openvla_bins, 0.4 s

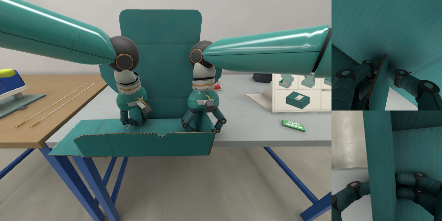R 121 77 400, 9 94 32, -100 8 5, 27, tips 0 -22 129, 12 21 131, -12 22 129. L -101 39 439, -3 67 74, -77 46 -45, 0, tips 0 7 143, 12 -8 144, -12 -7 145. Base. Head 0 32. Camera 1060, 0 -85 -52

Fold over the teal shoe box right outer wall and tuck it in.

123 112 119 127 119 142 54 128 128 128 128 128 128 128 128 129 128 128 128 128 128 128 1 128 128 128 128 128 128 128 128 128 128 128 128 128 128
